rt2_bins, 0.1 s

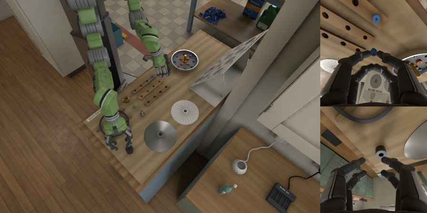R 457 -626 979, 28 -31 -91, 74 67 0, 36, tips 18 -26 146, 18 26 147, -18 26 147, -18 -26 147. L 475 -150 959, 34 6 -94, -19 98 0, 12, tips 18 14 147, 18 -14 146, -18 -5 147, -18 8 147. Base. Camera 721 -825 1835, -18 46 -87, 92 40 2

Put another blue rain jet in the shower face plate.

0 128 128 128 128 128 128 182 128 128 128 128 128 128 128 128 128 128 128 128 132 142 131 128 128 157 255 128 127 127 128 129 127 128 129 127 128 127 127 128 128 128
